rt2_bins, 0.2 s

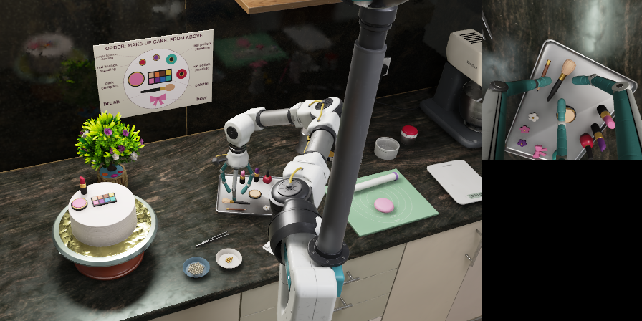R 121 -746 980, 0 0 -100, -15 -99 0, 42, tips 0 -27 199, 24 14 199, -24 14 200. Base. Camera 244 844 2395, -7 -78 -62, -100 5 5

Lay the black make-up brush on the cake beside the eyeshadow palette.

0 128 128 125 128 128 128 207 128 125 127 130 129 127 126 129 127 128 128 128
